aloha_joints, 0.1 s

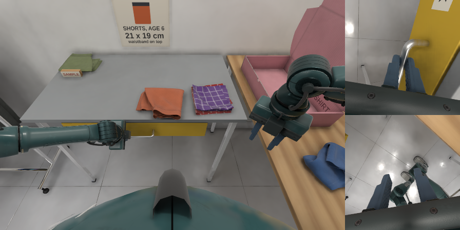R joints 91 64 -96 126 -93 85 -78, 363 -247 931, 0 0 -100, -65 -76 0, 40. L joints 62 41 -102 89 -149 49 -11, 526 208 710, 51 0 -86, 86 1 51, 12. Torso joints 390. Base. Head 0 48. Camera 109 0 1316, 67 0 -74, 0 -100 0
[1.078, 0.707, -1.783, 1.558, -2.596, 0.851, -0.201, 0.11, 1.580, 1.123, -1.678, 2.193, -1.625, 1.490, -1.361, 0.36, 0.390, 0.000, 0.000, 0.000, -0.001, 0.837]

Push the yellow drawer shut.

[1.082, 0.700, -1.776, 1.541, -2.592, 0.849, -0.203, 0.08, 1.580, 1.124, -1.678, 2.194, -1.626, 1.489, -1.361, 0.36, 0.391, 0.000, 0.000, 0.000, -0.001, 0.837]
